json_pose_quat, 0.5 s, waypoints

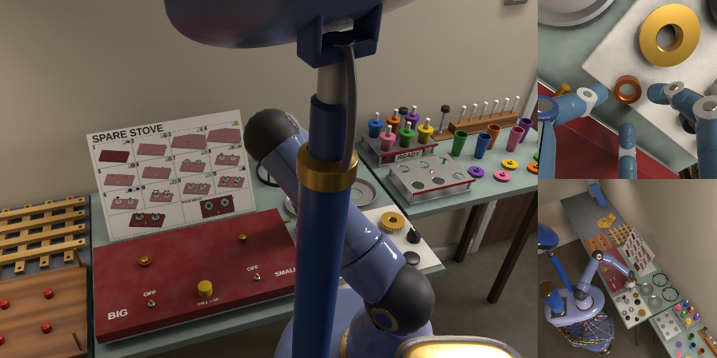R 485 117 54, -1 1 -100, -85 -53 0, 42, tips 0 -29 147, 26 15 147, -25 14 146. Base. Camera -416 198 948, 78 2 -63, 2 -100 -1
{"arm": {"position": [0.485, 0.117, 0.054], "rotation": [0.002, -0.876, 0.483, 0.006], "gripper": 0.042, "thumb": [0.000, -0.029, 0.147], "index": [0.026, 0.015, 0.147], "middle": [-0.025, 0.014, 0.146]}, "base": [0.000, 0.000, 0.000]}

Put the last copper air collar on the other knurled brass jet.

{"arm": {"position": [0.486, 0.117, 0.025], "rotation": [0.002, -0.876, 0.483, 0.005], "gripper": 0.026, "thumb": [0.000, -0.019, 0.147], "index": [0.018, 0.010, 0.147], "middle": [-0.019, 0.011, 0.147]}}
